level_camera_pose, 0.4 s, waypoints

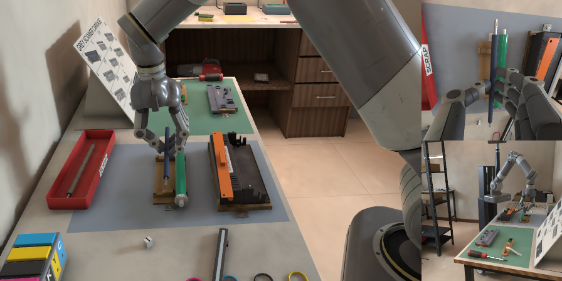R -100 451 743, 12 99 2, 99 -12 9, 5, tips 0 -13 174, 30 15 177, 0 15 178, -30 15 178. Camera 547, 1 51 86, 100 -2 0
R475613436512599502599488509005t500500500i500500500m500500500r500500500

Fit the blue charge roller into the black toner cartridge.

R513608439496600500600504509000t500528485i500483492m500482492r500483492
